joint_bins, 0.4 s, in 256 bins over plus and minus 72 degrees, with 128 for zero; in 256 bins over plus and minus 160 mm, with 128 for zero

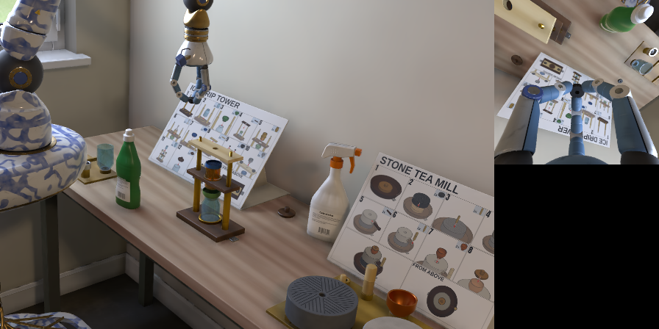R joints 16 15 -3 107 1 58 -110, 456 -133 979, 0 0 -100, -1 100 0, 17, tips 0 -16 144, 15 9 144, -14 8 144. Torso joints 494. Base. Camera -519 -1365 1441, 64 67 -37, 74 -67 8

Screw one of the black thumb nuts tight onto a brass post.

144 131 121 131 131 122 76 4 128 128 128 128 128 128 128 128 128 129 128 128 128
